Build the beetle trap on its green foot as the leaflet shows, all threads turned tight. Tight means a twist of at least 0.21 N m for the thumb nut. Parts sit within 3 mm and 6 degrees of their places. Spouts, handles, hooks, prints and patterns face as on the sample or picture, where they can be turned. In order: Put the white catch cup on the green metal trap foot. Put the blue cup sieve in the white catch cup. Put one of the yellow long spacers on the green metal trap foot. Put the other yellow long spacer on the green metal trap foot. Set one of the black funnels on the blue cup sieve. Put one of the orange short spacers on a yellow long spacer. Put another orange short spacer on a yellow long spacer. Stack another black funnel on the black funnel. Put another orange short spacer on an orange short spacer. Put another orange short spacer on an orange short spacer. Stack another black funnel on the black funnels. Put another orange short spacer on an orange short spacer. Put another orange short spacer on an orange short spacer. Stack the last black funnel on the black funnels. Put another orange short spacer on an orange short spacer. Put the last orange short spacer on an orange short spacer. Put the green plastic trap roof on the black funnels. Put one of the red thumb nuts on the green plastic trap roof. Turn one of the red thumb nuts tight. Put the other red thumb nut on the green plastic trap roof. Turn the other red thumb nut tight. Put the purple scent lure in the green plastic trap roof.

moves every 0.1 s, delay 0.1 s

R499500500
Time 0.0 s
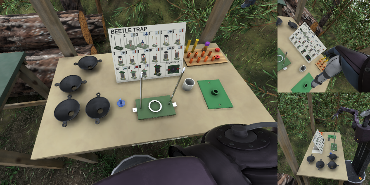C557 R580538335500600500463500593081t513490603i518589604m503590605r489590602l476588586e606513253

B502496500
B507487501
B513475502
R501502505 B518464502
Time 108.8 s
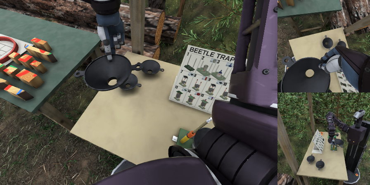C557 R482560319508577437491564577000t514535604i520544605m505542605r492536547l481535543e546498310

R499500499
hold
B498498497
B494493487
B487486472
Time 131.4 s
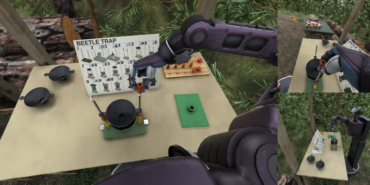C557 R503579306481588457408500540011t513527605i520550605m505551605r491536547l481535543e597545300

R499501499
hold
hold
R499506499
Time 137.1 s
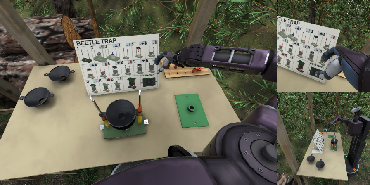C557 R528610361449586503507500600042t513512604i520566606m505567605r492534556l482533550e600553296

R544518537501538501500e495504507
R548520534501538501500
R551521532501538501500
R553524526501538501500
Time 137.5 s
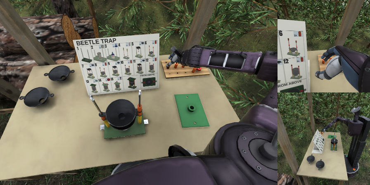C557 R548617376455585529555500583042t513512604i520566606m505567605r492534556l482533550e598555299

R556527521501538500500
R558529514501536500500
R559531508501535500500
R557532502501532500500e490512508
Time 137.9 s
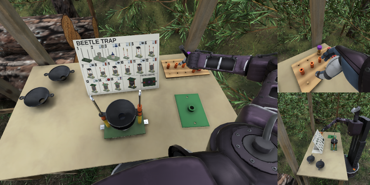C557 R571628384474584548588500547042t513512604i520566606m505567605r492534556l482533550e595560302

R554531499501530500500e489512508
R543525497501524500500
R530518497500517500500
R516509498500509499500
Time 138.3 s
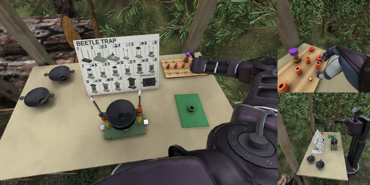C557 R590639383491583555599501515042t513512604i520566606m505567605r492534556l482533550e591565304

R506503499
hold
hold
R499504502t500505500i500495500m500495500
R499509506
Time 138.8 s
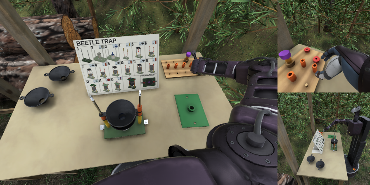C557 R592640384493583555599500512042t513512604i520566606m505567605r492534556l482533550e590566305

R498516511500501500500t500505500i500494500m500495500
R498519513t500504500i500494500m500495500
R498517512t500504500i500494500m500495500
R499512509t500504500i500494500m500495500
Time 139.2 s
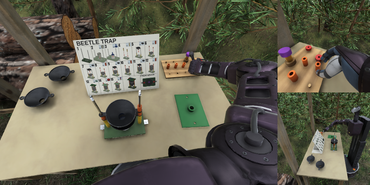C557 R592647388493583555599500511029t513518604i520559606m505560605r492534556l482533550e583572309

R499506504t500504500i500494500m500495500
R499502500t500504500i500494500m500495500
R499500499t500504500i500494500m500495500
Rt500505500i500494500m500495500
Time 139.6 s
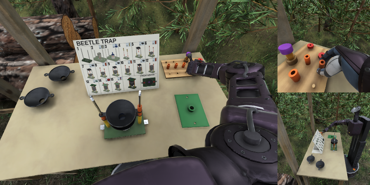C557 R591649390493583555599500511018t513522605i520551606m505554606r492534556l482533550e581573310

Rt500505500i500494500m500495500
Rt500505500i500494500m500494500
Rt500503499i499497499m500498499
R499498499t500507498i498495498m500497498r500500499l500500499
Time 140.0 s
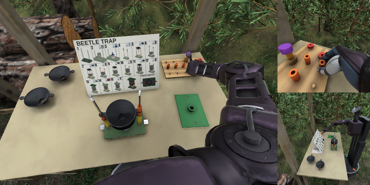C557 R591649390494583555599500511012t513524605i521547607m505550606r492534556l482533550e581573310

R499491499t501512496i498494497m500495497r500500497l500500498
R498481499t501513496i498493497m500494497
R495467498500498500500t502513496i499492497m500493497l500500498
R490455498500494500500r500500498l501500498e521472493
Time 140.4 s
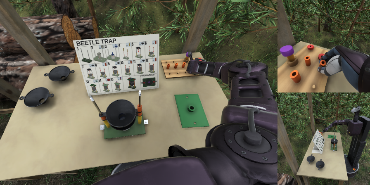C557 R591645390494583555599500512010t512526604i520547606m505550605r492534553l482533548e585569308

R476450496500487500500r500500498
R461450494500480500500i498494498r500500498l501500498
R453450493500476500500
R450450493500474500500m499492497r500500498l500500498
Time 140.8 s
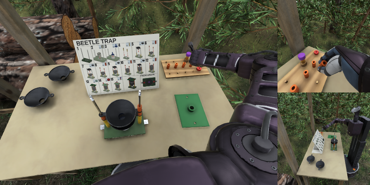C557 R580625388483583553595500531008t513527604i521545605m505550606r492534551l483533546e593558303

R449452491500473499500
R447455488500472499500
R445459483499469500500t500512497r500501498l500501499
R445463479499467500500
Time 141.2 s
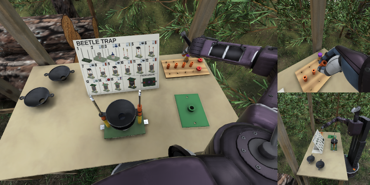C557 R559607384466584543577499563008t514527604i520545605m505550606r492534549l482533544e598553299

R444466475500465500500
R444469473500464499500
R443470472500463499500
R443472471499464500500
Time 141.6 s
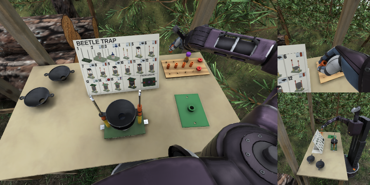C557 R537594374451585522540499592008t514527604i520545605m505550606r492534548l482534544e599551298

R443472468499463500500
R446474466500462500500
R449477464500461500500
R453479463500461500500
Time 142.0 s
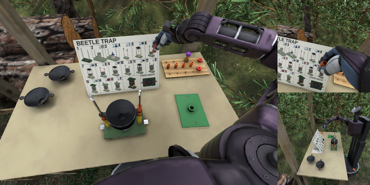C557 R515583360448585495490500600008t514527604i520545605m505550606r492534548l482534544e596549302

R454481461500461499500
R455482461500462500500
R456484460500462500500
R457486460500462500500
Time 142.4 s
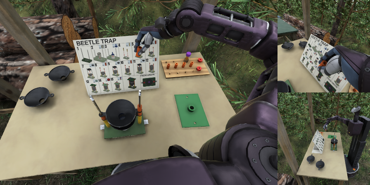C557 R498576344458586470441500581008t514527604i520545605m505550606r492534548l482534544e588548309

R458489459500462500500
R460493458500462500500
R462497457501462500500
R464500457501462500500t499511496i499496498m500492496r500501499l500501499
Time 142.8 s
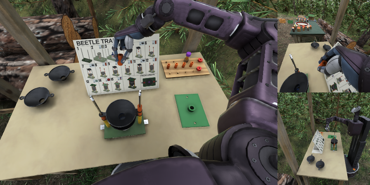C557 R483572327479586454409500540008t514527604i520545605m505550606r492534548l482534544e573549320

R466502457501462500500
R467503458500463500500
R471503461501467500500
R474503465501471500500
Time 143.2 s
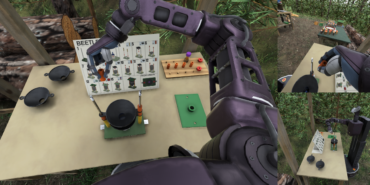C557 R471573311505587450401500490008t513527604i520545605m505550606r492535547l482535543e552552327

R482503474501479500500
R488502483500487500500e480481503
R495500491500494500500
hold
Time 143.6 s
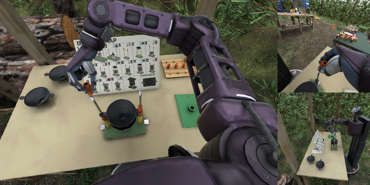C557 R465575302518587454407500463008t513527604i520545605m505550606r492535547l482535543e543548328

hold
hold
hold
R499500499501500500500
R499500498503500501500
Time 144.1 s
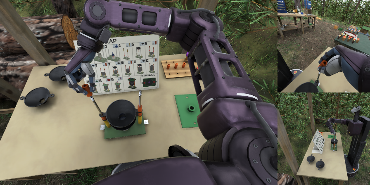C557 R464575301518587454407500463008t513527604i520545605m505550606r492535547l482535543e542548329

R499500498505500502500
R500500497506500503500
R501500497508500503500
R501500496510500504500i499497499m500491495r499501500
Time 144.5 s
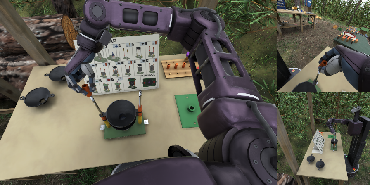C557 R464575301515590460407499463008t513527604i520545605m505550606r492535547l482535543e544547328

R500500496510500504500
R500500496508500504500
R500500497506500502500
R500500498503500501500
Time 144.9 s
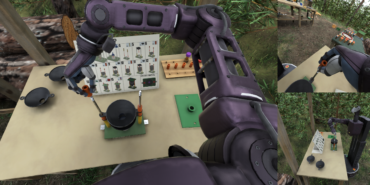C557 R465575301510595472407499463008t513527604i521545605m505550605r491536547l482535543e546545328

R499500499502500501500
hold
R500500499
hold
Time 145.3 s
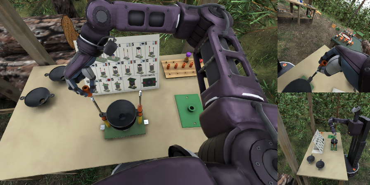C557 R464575301509596474407499463008t513527604i521545605m505550605r491536547l482535543e546545328

hold
hold
R499500498
hold
R500500498
R500500498
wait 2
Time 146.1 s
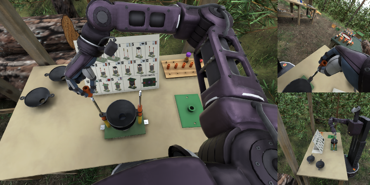C557 R465576300509596474407499463008t513527604i521545605m505550605r491536547l482535543e546545328

R499502499499500499500
R499504499498500498500
R499506499
R499506499
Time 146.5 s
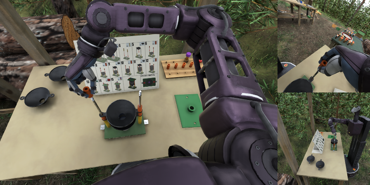C557 R465577300511595472407500463008t513527604i521545605m505550605r491536547l482535543e546546328

R500507499
R500507499
hold
hold
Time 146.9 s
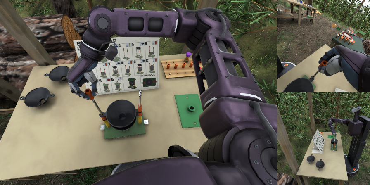C557 R465580300511595472407500463008t513527604i521545605m505550605r491536547l482535543e546547328

R499500499
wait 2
R499506499
R499512499
R499515499
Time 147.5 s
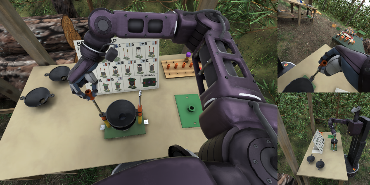C557 R465582301511595472407500463008t513527604i521545605m505550605r491536547l482535543e546549328

R500514499
R500509499
hold
hold
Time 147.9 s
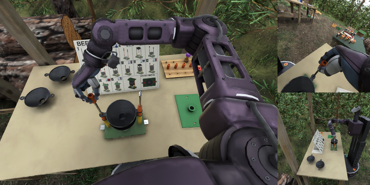C557 R465586301511595472407500463008t513527604i521545605m505550605r491536547l482535543e546551328

hold
R499500499498500499500
R499500500494500498500
R498500500489500496500
R498500501487500495500
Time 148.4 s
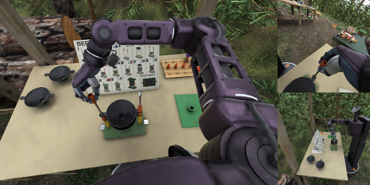C557 R465586301514593465407499463008t513527604i521545605m505550605r491536547l482535543e545553328

R499500500488500495500t498512497
R499500500491500496500
hold
hold
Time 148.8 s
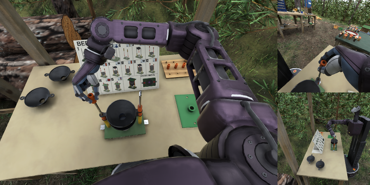C557 R465586301518586453407500463008t512527605i521545605m505550605r491536547l482535543e543555328

hold
R500509499
R500520498501500500500
R499536498502500500500
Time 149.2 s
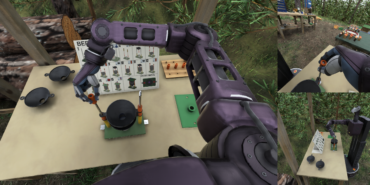C557 R465589301518587454407500463008t512527605i521545605m505550605r491536547l482535543e543557328

R499547498503500501500
R499551498
R500545499502500501500t500513496
R500533499502500501500
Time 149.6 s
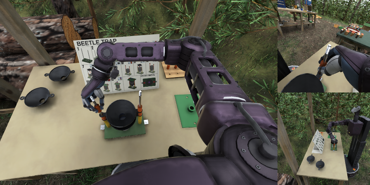C557 R465608301518588456407500463008t512527605i521545605m505550605r491536547l482535543e543567326

R499521499
R499510499
hold
hold
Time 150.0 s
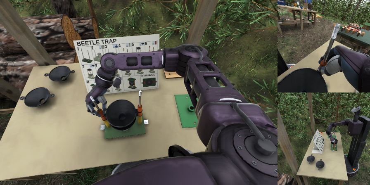C557 R465614301517589457407500463008t512527605i521545605m505550605r491536547l482535543e543570325

hold
Rt500508498i499498500m500495498
Rt500501500i500499500m500499500
Rt500498500i500502500m500502500
Rt500496500i500503499m500504500
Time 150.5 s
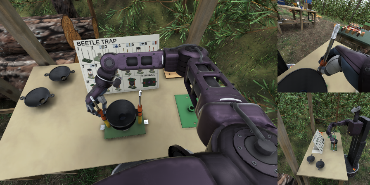C557 R465613301517589457407500463010t513526605i521546606m505551605r491536547l482535543e543570325

Rt500493500i501511500m500508500r500499501l500499501
Rt500489499i500517499m500512500r500500503
Rt500494500i499513500m500508500r500499503l501498504
Rr501498504l500499503
